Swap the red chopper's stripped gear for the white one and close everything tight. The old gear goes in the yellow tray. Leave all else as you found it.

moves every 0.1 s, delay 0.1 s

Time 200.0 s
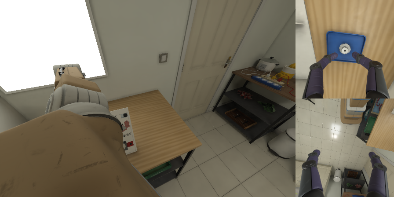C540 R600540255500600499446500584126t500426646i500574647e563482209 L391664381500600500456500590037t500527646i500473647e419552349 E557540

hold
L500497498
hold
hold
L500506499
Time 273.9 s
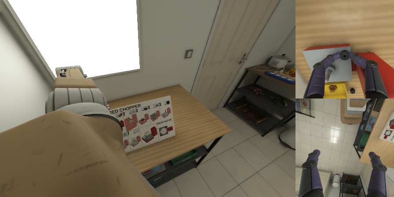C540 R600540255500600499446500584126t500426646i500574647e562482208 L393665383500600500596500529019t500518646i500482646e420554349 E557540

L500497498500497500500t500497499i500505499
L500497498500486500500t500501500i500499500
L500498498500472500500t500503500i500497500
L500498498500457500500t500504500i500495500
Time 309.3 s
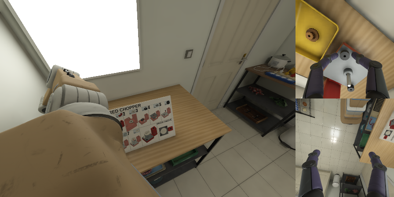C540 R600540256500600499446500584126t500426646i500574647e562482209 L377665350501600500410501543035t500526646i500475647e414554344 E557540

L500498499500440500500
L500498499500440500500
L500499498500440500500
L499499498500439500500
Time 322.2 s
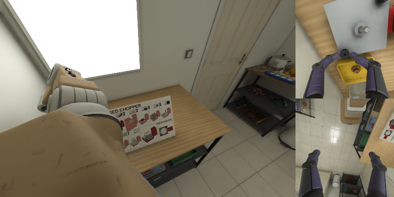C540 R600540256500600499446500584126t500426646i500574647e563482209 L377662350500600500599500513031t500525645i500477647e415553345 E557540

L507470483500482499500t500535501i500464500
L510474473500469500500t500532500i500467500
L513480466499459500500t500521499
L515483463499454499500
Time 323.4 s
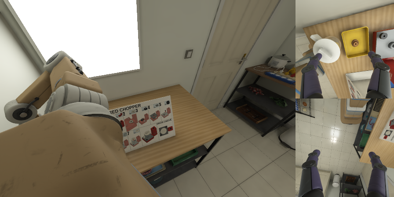C540 R600540256500600499446500584126t500426646i500574647e562482209 L394642311500600500472500596125t500571646i500430647e418543349 E557540

L514506464500455499500
L511507471500464500500
L507506479500474500500
L503503488500486500500
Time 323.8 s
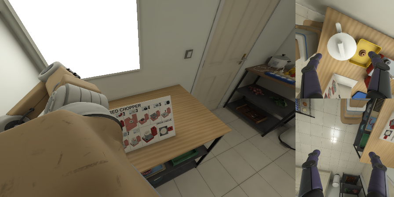C540 R600540256500600500446500584126t500426646i500574647e562482209 L399645298500600499423500564125t500571646i500430647e412551344 E557540

L501501494500494500500
hold
hold
L500499499
hold
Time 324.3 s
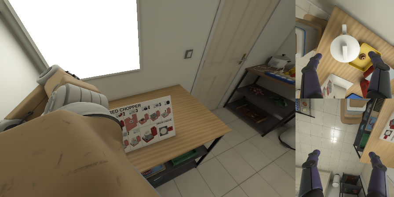C540 R600540256500600499446500584126t500426646i500574647e562482209 L400646296500600499418500557125t500571646i500430647e411553342 E557540

hold
L500510500
L501521500
L501526500501500500500
L500526499
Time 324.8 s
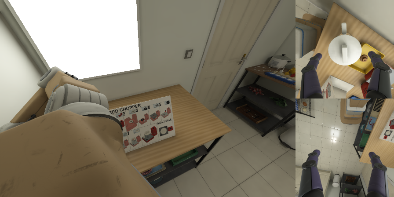C540 R600540256500600500446500584126t500426646i500574647e562482209 L400652297500600500418501557125t500571646i500430647e411555341 E557540

L500524498500500500500
L500521498
L500512499
L500503499
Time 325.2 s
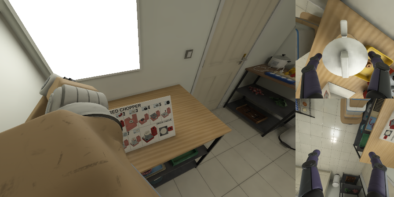C540 R600540256500600500446500584126t500426646i500574647e562482209 L400662297501600500418501557125t500571646i500430647e410560339 E557540

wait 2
Lt500495500i500505500
hold
Lt500496500
Lt500497500i500504500
Li500504500
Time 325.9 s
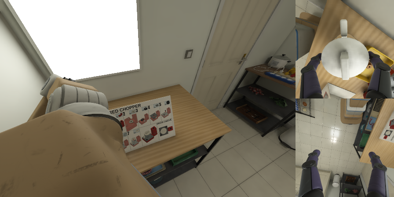C540 R600540256500600500446500584126t500426646i500574647e562482209 L400663297500600500418501557113t500565646i500436647e410561339 E557540

Lt500498500i500504500
Lt500497500i500504500
Lt500497500i500504500
Lt500497500i500504500
Lt500497500i500504500
Lt500497500i500504500
Lt500497500i500504500
Lt500501500i500501500
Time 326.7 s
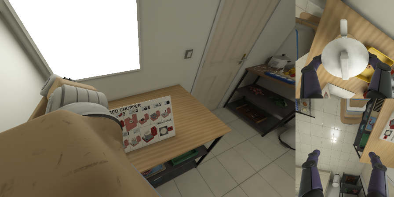C540 R600540256500600499446500584126t500426646i500574647e562482209 L400663297500600500418501557098t500558646i500444647e410561339 E557540

Lt500490501i500517501
Lt500478500i500534498
Lt500469499i500545494
hold
Lt500469498i500546492
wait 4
L500499498
hold
L500499498
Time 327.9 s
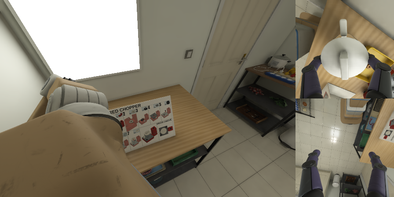C540 R600540256500600500446500584126t500426646i500574647e562482209 L400663297501600500418501557093t500555646i500446647e410561339 E557540

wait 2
L500495498
L500488499
L501477500500501500500
L502468503
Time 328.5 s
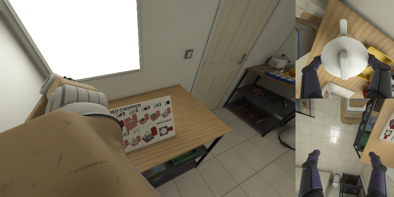C540 R600540256500600500446500584126t500426646i500574647e563482209 L400660297500600500418501557093t500555646i500446647e410560339 E557540

L500468516500502500500
L495476531
L491481544
L489484550501501499500
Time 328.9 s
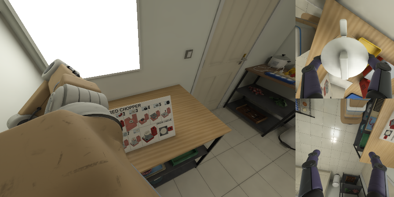C540 R600540256500600500446500584126t500426646i500574647e562482209 L399648306500600499419500559093t500555646i500446647e414549346 E557540

L487483553501502500500
L487483553500502500500
L488484551500502500500
L488484553
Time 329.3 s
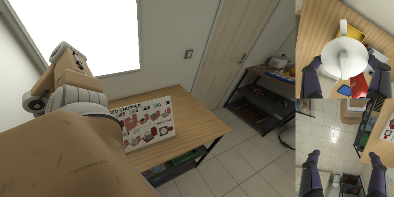C540 R600540256500600499446500584126t500426646i500574647e562482209 L394642329501600500421501561093t500555646i500446647e423536352 E557540

L488484553501501500500e509481502
L487484552501502500500e506487501
L487485553e502494500
L488488550
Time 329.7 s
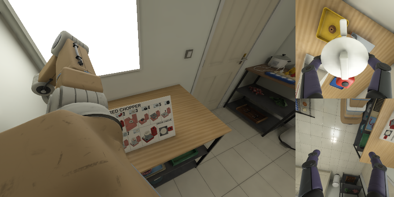C540 R600540256500600500446500584126t500426646i500574647e562482209 L389636352501600500422501563093t500555646i500446647e428529354 E557540

L492497538501501501500
L494505524
L497508511
L499506503
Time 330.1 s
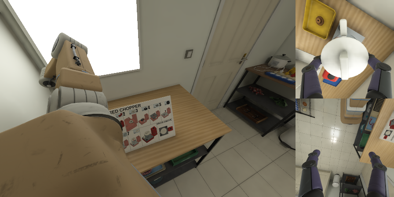C540 R600540256500600499446500584126t500426646i500574647e563482208 L385637366500600500423500563093t500555646i500446647e427530353 E557540

hold
L500499498
L500498498500500500500
hold
hold
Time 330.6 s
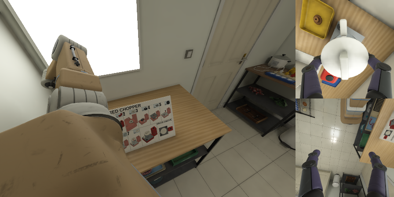C540 R600540256500600500446500584126t500426646i500574647e563482208 L385638367500600500423500563093t500555646i500446647e426531353 E557540

hold
L500500499
L500502499
L500503499
L500504499
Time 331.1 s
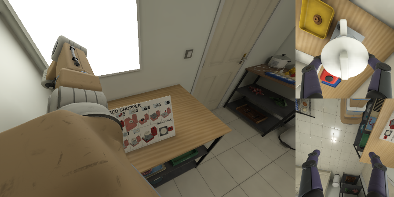C540 R600540256500600499446500584126t500426646i500574647e563482208 L385639367500600500423500563093t500555646i500446647e426532353 E557540

L500504499
L500503498
L500503498
L500503498
